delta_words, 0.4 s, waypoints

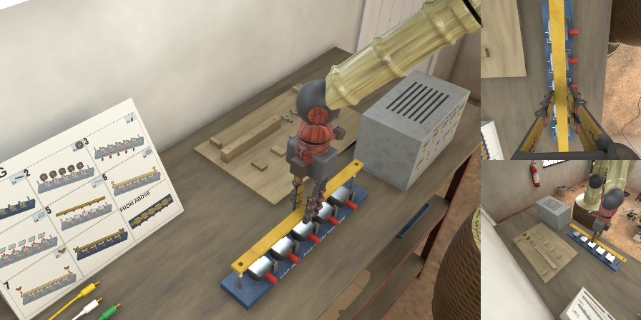R 139 782 704, 0 100 0, 72 0 -70, 24. Base. Camera 1740, 0 67 74, 100 0 0

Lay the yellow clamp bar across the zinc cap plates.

R down 7 close 10 B500500500
